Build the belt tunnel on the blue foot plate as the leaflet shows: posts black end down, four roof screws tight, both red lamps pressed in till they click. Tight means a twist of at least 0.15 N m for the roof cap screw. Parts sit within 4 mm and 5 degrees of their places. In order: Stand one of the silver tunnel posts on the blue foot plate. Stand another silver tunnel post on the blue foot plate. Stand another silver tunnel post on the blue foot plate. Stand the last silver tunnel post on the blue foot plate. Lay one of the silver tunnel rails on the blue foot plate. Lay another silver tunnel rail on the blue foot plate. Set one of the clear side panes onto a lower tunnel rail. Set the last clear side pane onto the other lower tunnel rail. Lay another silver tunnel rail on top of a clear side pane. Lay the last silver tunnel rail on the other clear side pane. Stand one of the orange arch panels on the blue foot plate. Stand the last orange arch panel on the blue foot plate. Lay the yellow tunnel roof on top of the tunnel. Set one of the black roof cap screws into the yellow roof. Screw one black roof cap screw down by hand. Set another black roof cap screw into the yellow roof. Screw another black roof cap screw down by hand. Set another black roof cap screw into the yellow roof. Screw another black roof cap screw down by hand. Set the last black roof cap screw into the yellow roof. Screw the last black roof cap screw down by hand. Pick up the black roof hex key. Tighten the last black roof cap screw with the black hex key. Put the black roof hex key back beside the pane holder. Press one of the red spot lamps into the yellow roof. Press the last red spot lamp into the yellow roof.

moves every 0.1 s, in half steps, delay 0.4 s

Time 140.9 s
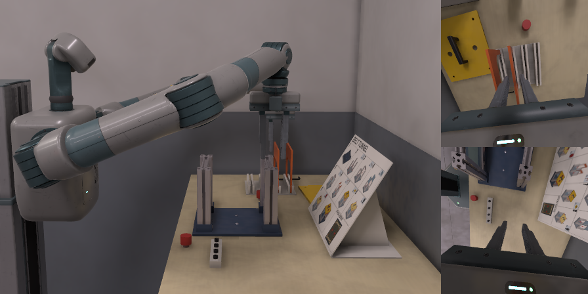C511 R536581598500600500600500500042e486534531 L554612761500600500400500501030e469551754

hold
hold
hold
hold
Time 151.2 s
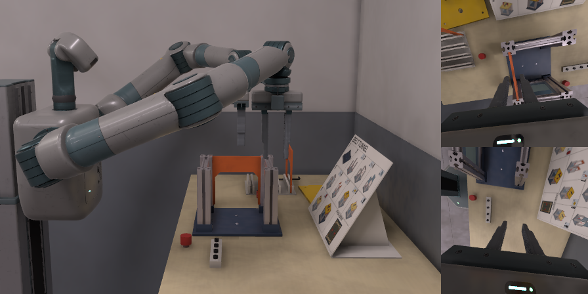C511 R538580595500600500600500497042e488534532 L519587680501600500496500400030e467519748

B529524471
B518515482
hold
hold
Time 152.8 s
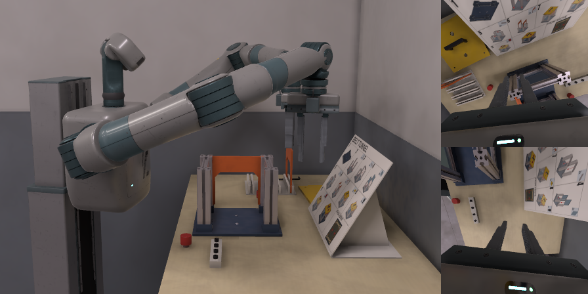C511 R560580587500600500598500479042e497534533 L556588674500600499478499402030e516519750

L509502582500538500500
L513504614500552500500e471546578
L514508635502562499500e463554589
L516508648502566499500e458558592
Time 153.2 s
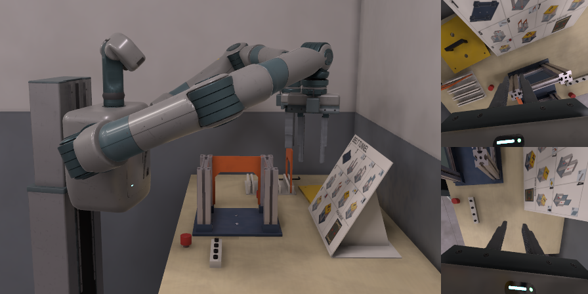C511 R560581587500600500598500479042e497534534 L556588677500600499475499403030e515521753

L517508654502570499500e456564588
L517508656502570499500e452562581
L517508656502570499500e452560572
L517508654502570499500e455556564
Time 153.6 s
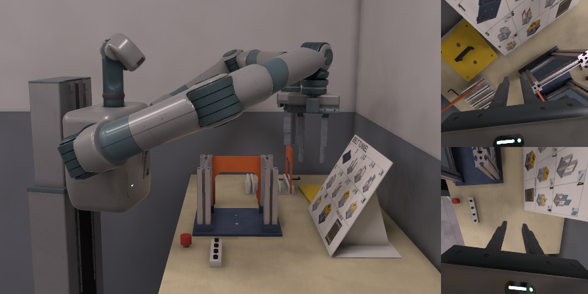C511 R560581588500600500598500479042e497534533 L559589695500600499448499415030e509530767

L518510653502570499500e458554556
L518514653502572499500e459550549
L517518650504570498500e463548542
L515524637504564498500e467540534
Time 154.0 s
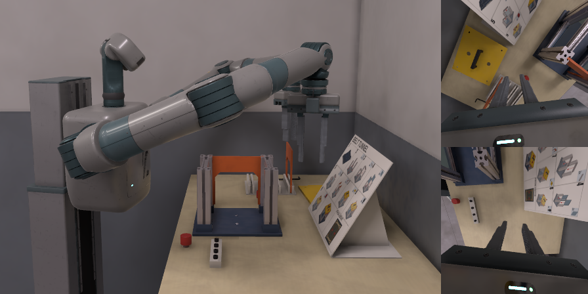C511 R560581588500600500598500479042e497534533 L562591721500600499418499442030e501540781

L512528616504554498500
L509528582502538499500
L505524551502524499500
L502516523
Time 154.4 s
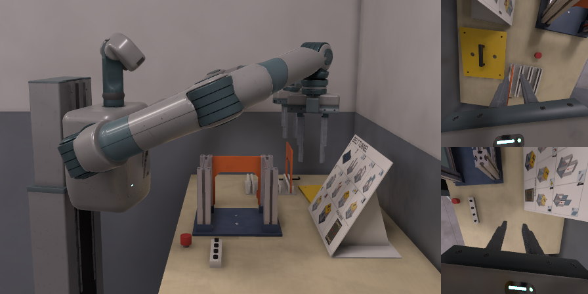C511 R560581588500600500598500479042e497534533 L565594746500600499402499479030e493548789

hold
hold
hold
L497504499
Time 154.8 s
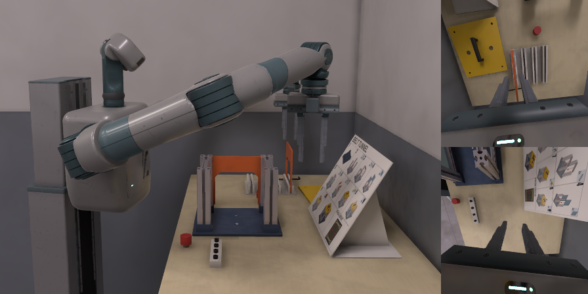C511 R560580588500600500598500479042e497534533 L567599760500600499400500500030e491553792

L496514500
L496532500502500499500
L494546501
L496556500
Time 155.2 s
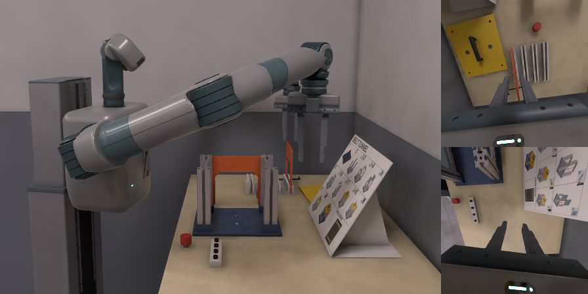C511 R560580588500600500598500479042e497534533 L567600760500600500400500501030e491553792

L496558502
L497548499
L497534499
hold
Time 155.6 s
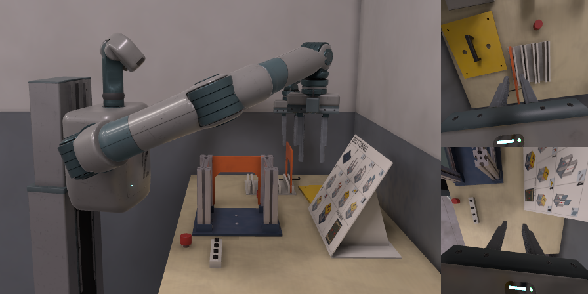C511 R560580588500600500598500479042e497534533 L567606761500600500400500501030e490556793

L497506499
hold
L497498499500500500470
hold
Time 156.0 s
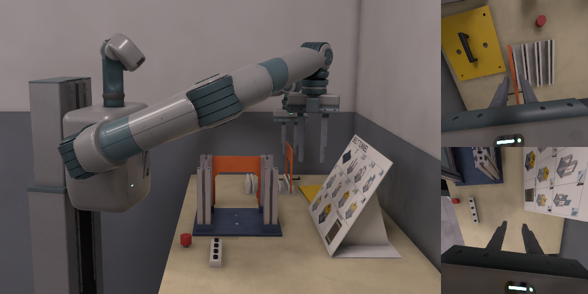C511 R560580588500600500598500479042e497534533 L567614761500600500400500501030e489558794

hold
hold
hold
hold
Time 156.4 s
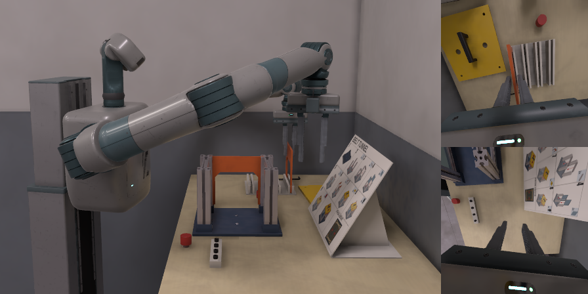C511 R560580588500600500598500479042e497534533 L567614761500600500400500501006e489559794

hold
hold
L496496497
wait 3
L498482496
L498464496
L498432496e510470489
L496404495e513458485
L490376483500506500500e516446479
L482360462500512500500
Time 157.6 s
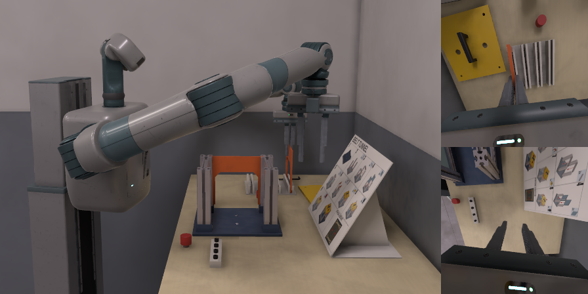C511 R560581588500600500598500479042e497534533 L567614761500600500400500501005e489559794

L471360434501522502500
L460370408501532502500
L449388385501542502500e524434462
L442406370501546502500e518424458
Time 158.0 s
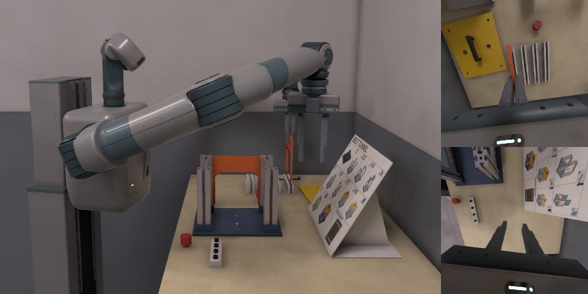C511 R560580588500600500598500479042e497534533 L566597759500600500400500503005e491551791

L438420361501550502500e516422455
L435432356499550503500e520426450
L433440352499552503500e525432446
L432444351497554504500e530436439
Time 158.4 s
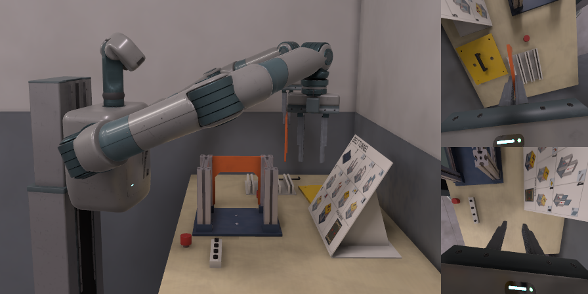C511 R560581587500600500598500479042e497534533 L560577744500600501402500521005e494540786

L434448350496554502500e533436431
L433450348496554502500e534436424
L433450348498554501500e535436416
L433450348499554503500e535436407
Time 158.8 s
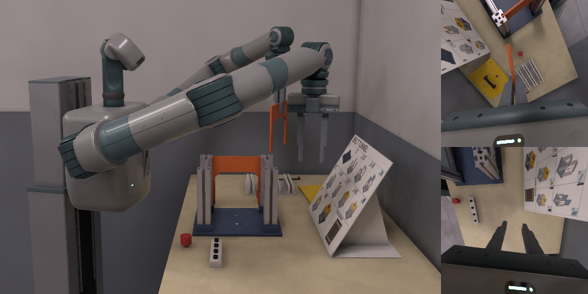C511 R560580588500600500598500479042e497534533 L550566721500600502412499548005e497528777

L432450346497554504500e535436399
L432450346497554504500e535438392
L432450346496554502500e532442387
L432454346496556502500e531446381
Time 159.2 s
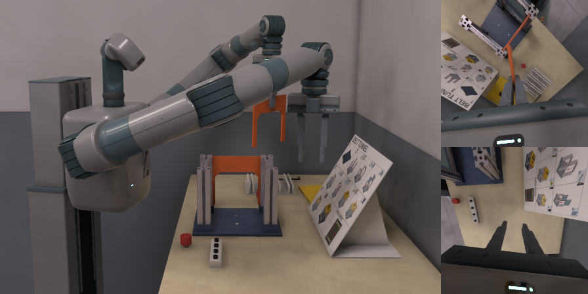C511 R560581588500600500598500479042e497534534 L540557697499600501431499573005e502517764

L432464344496556502500e530454374
L432478344496556502500e529462371
L435506351496552502500e531476376
L439532365498548501500e534492386
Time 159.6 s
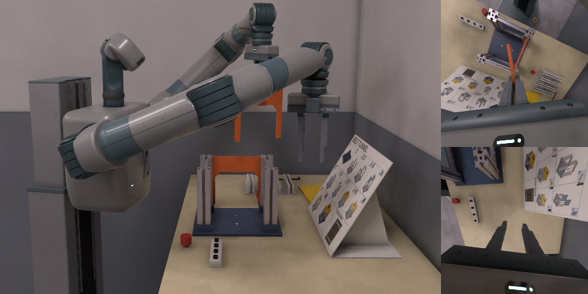C511 R560580587500600500598500479042e497534534 L529549672499600501457498590005e507506746

L454564396498536501500e537510416
L469584431496526502500e538524446
L483582466e533528477
L491564486
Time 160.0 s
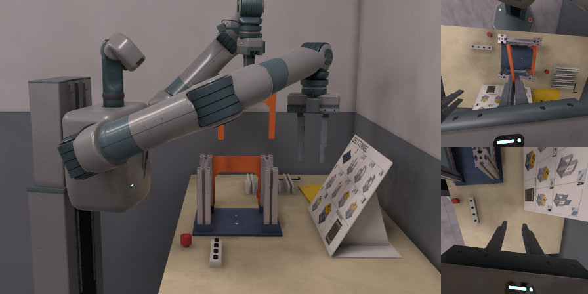C511 R560581587500600500598500479042e497534534 L519547647498600501486499599005e511501726

L496538497
L497516499500500500500
L498504501
hold
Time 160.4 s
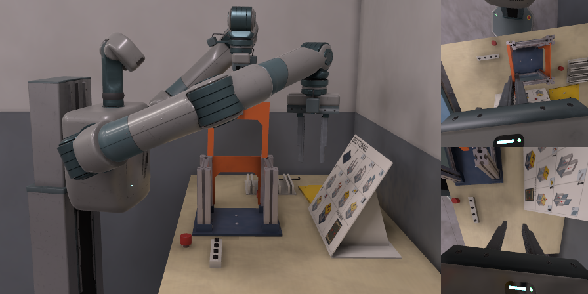C511 R560581587500600500598500479042e497534534 L514559635498600501501499600005e516504719

hold
hold
hold
hold
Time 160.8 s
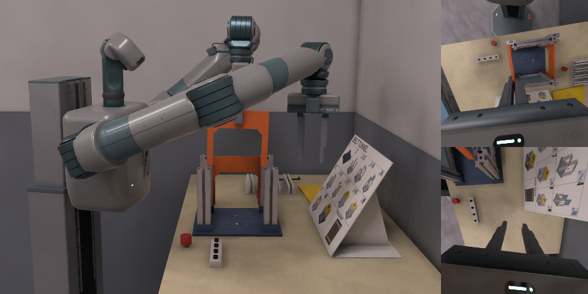C511 R560581587500600500598500479042e497534533 L514563635497600500501500600005e517505719

L497500504
hold
hold
L498498501
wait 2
L498500501
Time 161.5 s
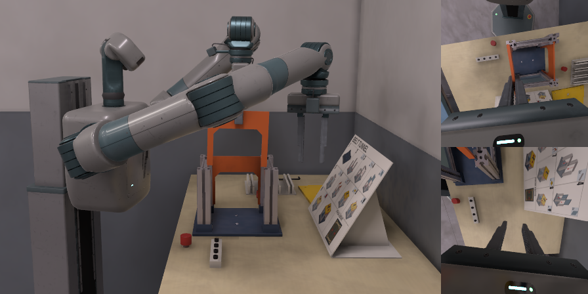C511 R560581587500600500598500479042e497534533 L514563636498600500501500600005e517505720

L496502502498500501500
L497506504
L497508504
L501510502
L503508501
L502508499
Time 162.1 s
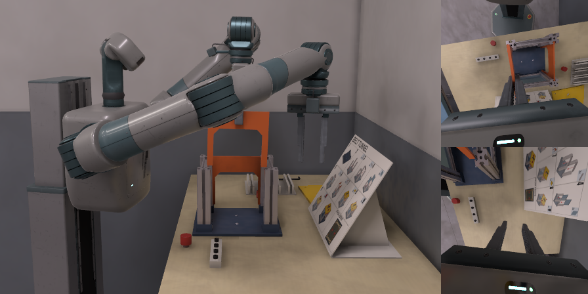C511 R560581587500600500598500479042e497534533 L514564636497600500501500600005e518505720

L500508500
L496510500
L494510501501500497500
L494508501
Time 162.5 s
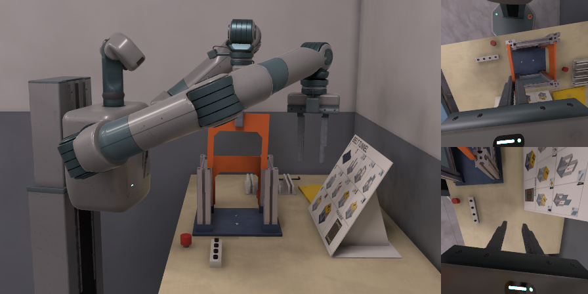C511 R560581587500600500598500479042e497534533 L514565636497600500501500600005e518506721

hold
L496500500499500498500
hold
L498498501
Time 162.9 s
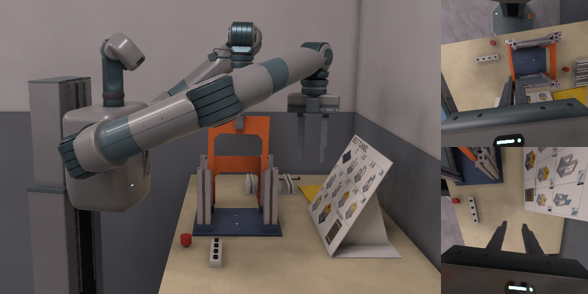C511 R560581587500600500598500479042e497534533 L514567636497600500501500600005e519507721

hold
L498500501
L496508502
L496518500e502504499
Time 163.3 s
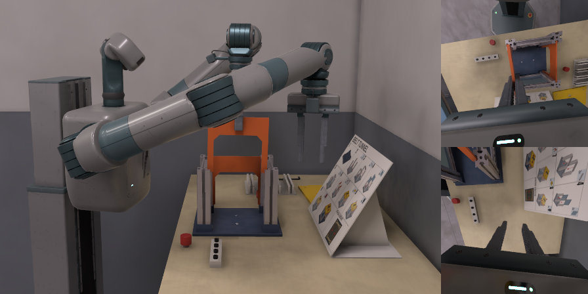C511 R560581587500600500598500479042e497534533 L514568636498600500501500600005e519507721

L494536501501500497500
L496552500
L496572500
L498588501e530536497
L496598502e531540496
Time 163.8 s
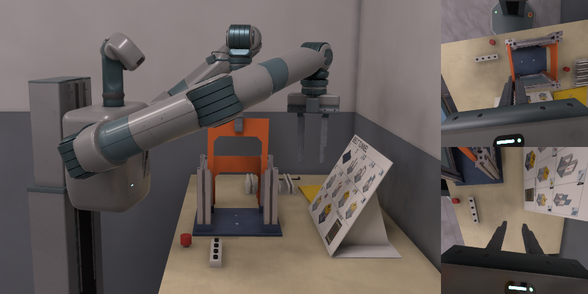C511 R560581587500600500598500479042e497534534 L514570636499600500501500600005e519507721

L496600502e532542493
L496600502e531542492
L498594501
L497578499
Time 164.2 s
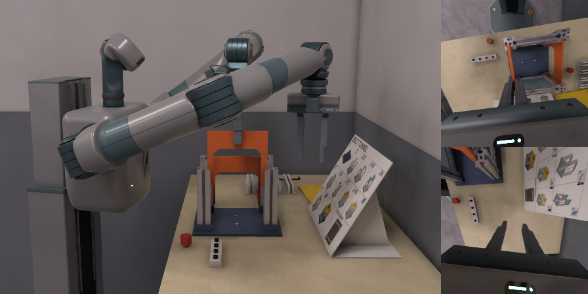C511 R560580587500600500598500479042e497534534 L513580636500600500501500600005e522510720

L497562499
L497542499
L496530502
hold
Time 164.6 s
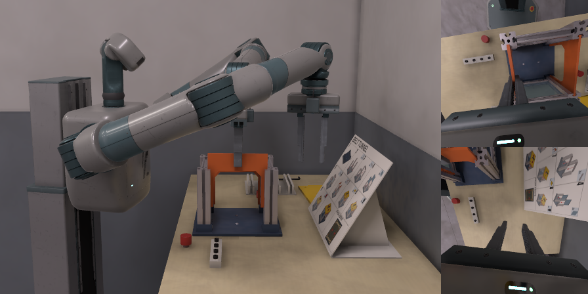C511 R560581587500600500598500479042e497534534 L513599636500600500501500600005e528518718

hold
hold
hold
L497500499500500500525
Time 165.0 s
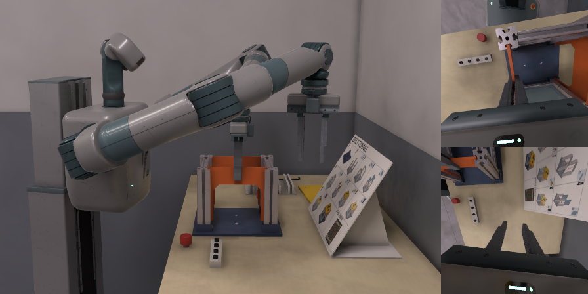C511 R560581587500600500598500479042e497534534 L513606636500600500501500600005e529521717

hold
hold
hold
L498490501
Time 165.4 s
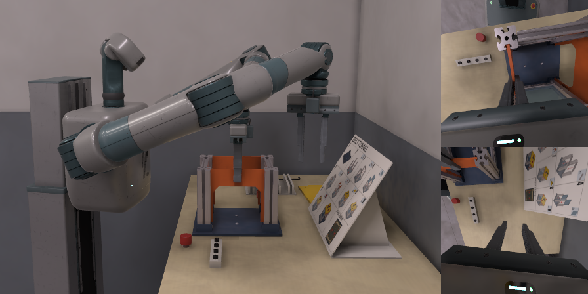C511 R560581587500600500598500479042e497534534 L513607636500600500501500600005e530521717

L498476501
L498452501500500500512e485476510
L499422503
L511406513500494500500
L529404533500484500500
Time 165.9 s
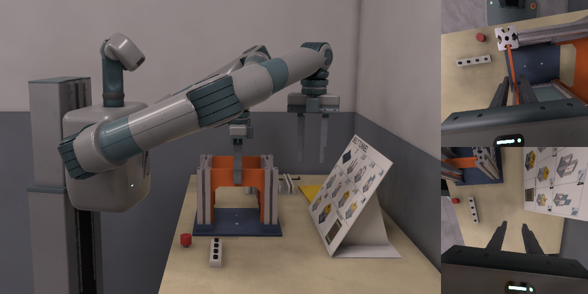C511 R560581587500600500598500479042e497534534 L513607636500600500501500600030e530522717

L556424562500470500500e473488573
L584452591500456500500e474506594
L604478610500448500500e478522606
L614500621500442500500e481536607
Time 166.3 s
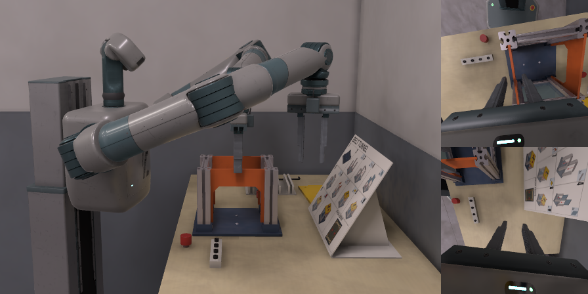C511 R560580587500600500598500479042e497534534 L514594637500600500499500600042e525516721

L615514622502440499500e483542599
L617524623502440499500e484546587
L616528622502440499500e485546578
L617530623502440499500e486546569
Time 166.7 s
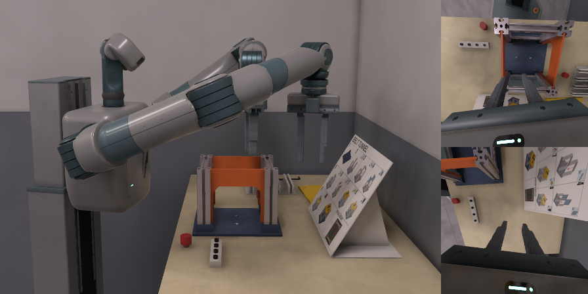C511 R560581587500600500598500479042e497534533 L528587651499600499475500597042e521518738

L617532623504440498500e488544559
L616532622504440498500e492542548
L616532622503440496500e496540538
L616532622503440496500e500536527
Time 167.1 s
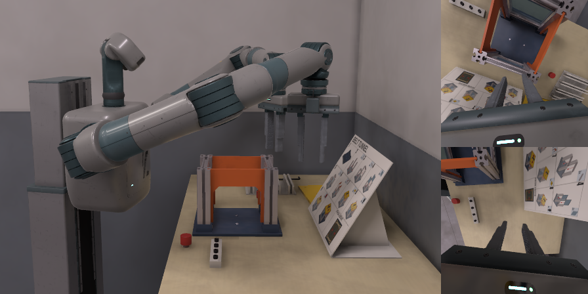C511 R560581587500600500598500479042e497534533 L548590671499600499444500583042e518525753

L616534622503442496500e504534518
L616536622503442496500e512534507
L615542620502442499500e519536498
L615550618501442497500e526538490
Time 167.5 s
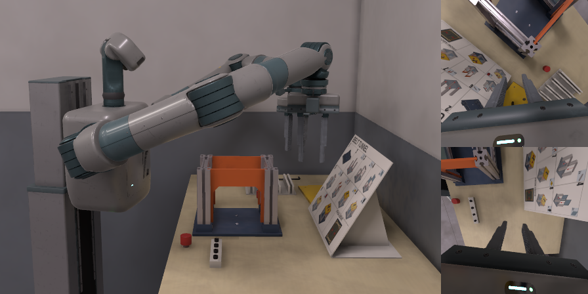C511 R560581588500600500598500479042e497534533 L567596691499600499419499559042e516532761

L609564612503444496500e533544482
L604580605503448496500e539550475
L588596591503456496500e542558473
L567608570503466496500e538562477
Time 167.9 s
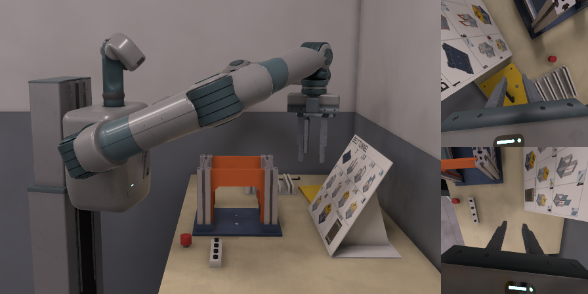C511 R560580588500600500598500479042e497534533 L586602711498600499404499530042e518538762

L544602545503478496500e532554480
L525580524503488496500e523544487
L511552508
hold
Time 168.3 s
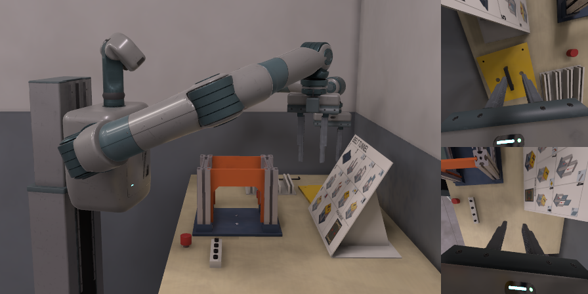C511 R560581588500600500598500479042e497534533 L603616728499600499400499501042e524546759

hold
hold
hold
hold
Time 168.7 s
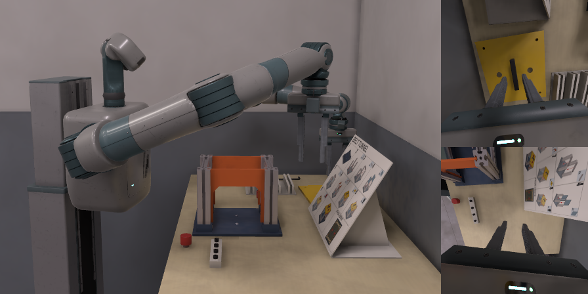C511 R560580588500600500598500479042e497534533 L607629733499600500400499494042e526552758

hold
L496496497
hold
L498496496
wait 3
L495508498500498500500
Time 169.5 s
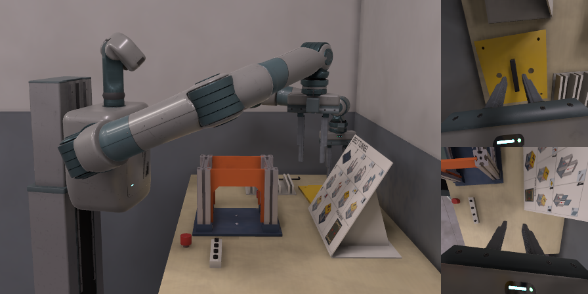C511 R560580588500600500598500479042e497534533 L607630733500600500400500494042e526552758

L495520498
L494542501
L496558500
L496556500
L496544497500500500500
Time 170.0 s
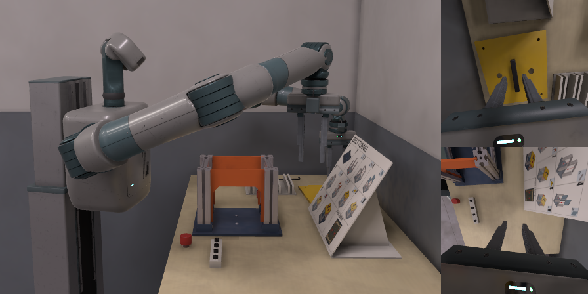C511 R560580588500600500598500479042e497534533 L607630733500600500400500494042e526552758

L496524497
hold
hold
L497498499500500500460
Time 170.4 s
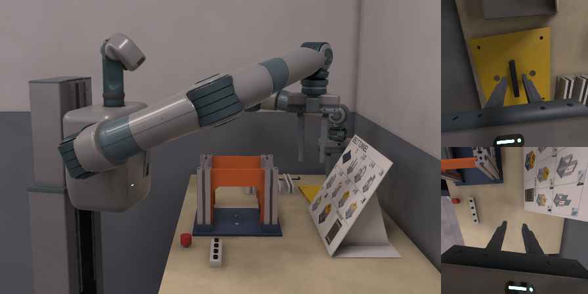C511 R560581588500600500598500479042e497534533 L607639733500600500400500493042e527557759

L497498499500500500460
L497496499500500500475e507494488
Le507494488
hold
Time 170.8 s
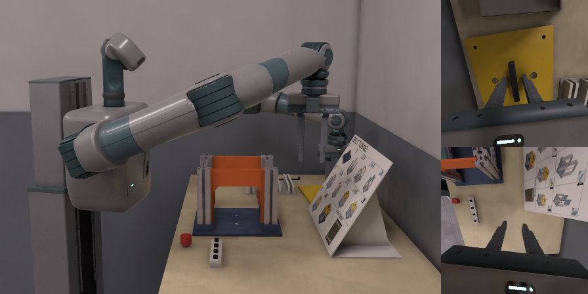C511 R560580588500600500598500479042e497534533 L607642733500600500400500493040e527558759

hold
hold
L497484499
L497466499
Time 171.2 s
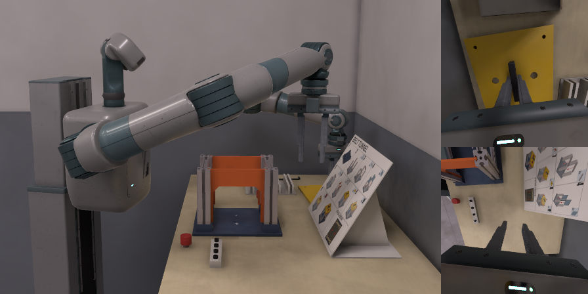C511 R560581588500600500598500479042e497534533 L607642733500600500400500493016e527557759

L499428498
L498390496
L498354496
L496336497e496436478
L497326499e499430470
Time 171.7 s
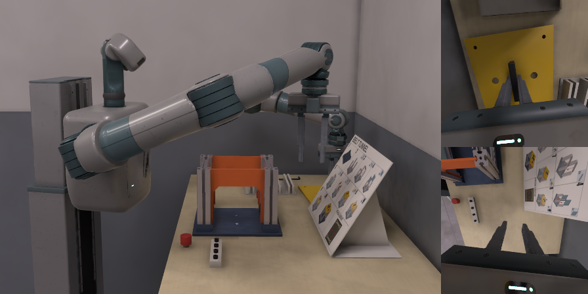C511 R560581588499600500598500479042e497534533 L607640733499600500400499493016e526555759

L496324497e499426461
L493324495502498499500e499430456
L483326488502494499500e496432455
L459342471500482500500e483432473
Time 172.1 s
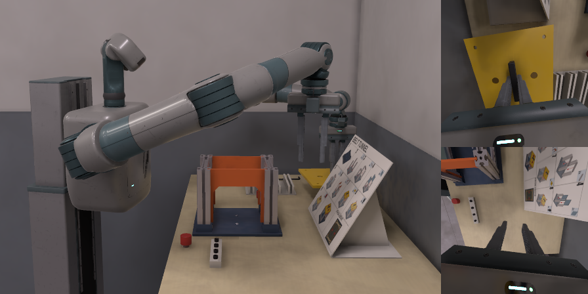C511 R560580588500600500598500479042e497534533 L607618733499600500400499493016e525545757

L433364453499468498500e466432499
L401400432500452500500e450440524
L379432419500442500500e443450539
L364458408501436502500e444460540
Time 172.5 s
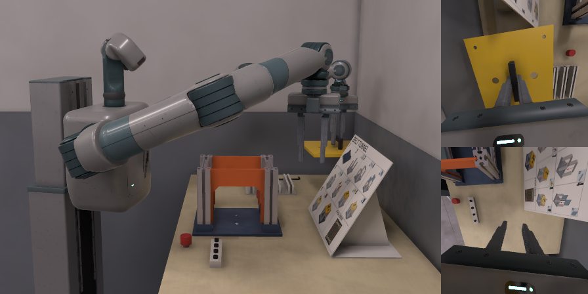C511 R560581588500600500598500479042e497534533 L606590732499600500400499491016e523534752

L358470404501434502500e446462535
L357474400499434503500e450460524
L357474400498432501500e453456514
L355474401498432501500e457452503
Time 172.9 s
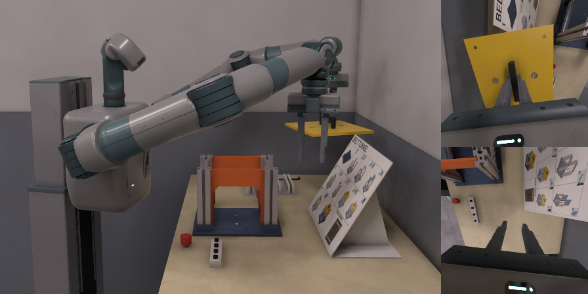C511 R560580588500600500598500479042e497534533 L591575721501600500407501464016e513524758

L356476403498432501500e459448493
L356476403499432503500e472458489
L357476402499432503500e478460482
L357480402499432503500e483460475
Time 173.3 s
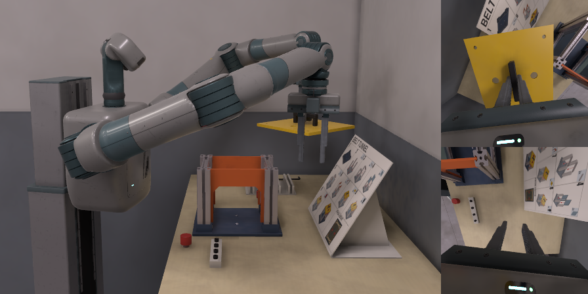C511 R560581588499600500598501479042e497534533 L571572707501600500424501435016e506519762

L360488403499434503500e489462468
L373514412498440501500
L391546426498450501500
L424580448499466503500
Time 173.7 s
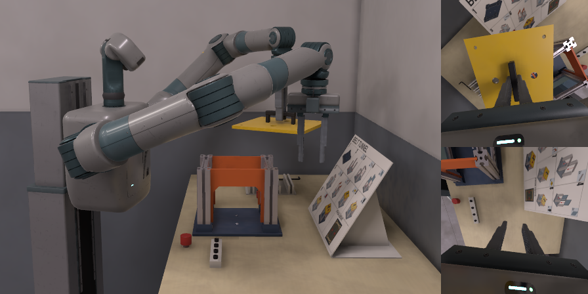C511 R560580588500600500598500479042e497534533 L548568692501600500456501410016e500511761

L451596468499480503500
L475588485e528514489
L488564493e522514491
L494534496e515510495
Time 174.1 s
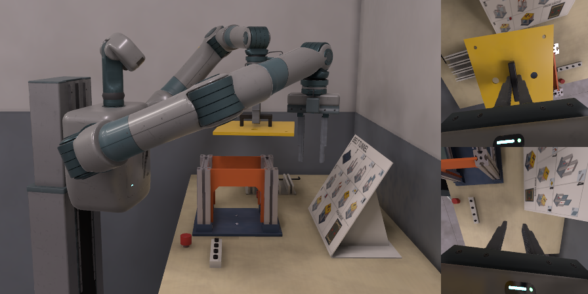C511 R560580587500600500598500479042e498534534 L525572676501600500493500400016e497504756

L495512498e509506496
Le505502496
hold
hold
